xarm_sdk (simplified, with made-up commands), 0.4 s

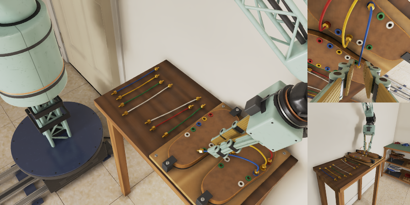R 231 -816 98, -21 43 -88, -90 -44 0, 23. Base. Camera -177 -1022 760, 42 50 -75, 76 -65 0
arm.set_servo_cartesian([230.8, -815.6, 97.7, 179.9, 28.4, -63.6])
arm.set_gripper_position(112)
base.move(0.0, 0.0, 0.0)

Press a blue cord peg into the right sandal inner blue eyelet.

arm.set_servo_cartesian([229.7, -812.8, 92.0, 180.1, 28.8, -63.4])
base.move(-0.2, 0.0, 0.0)
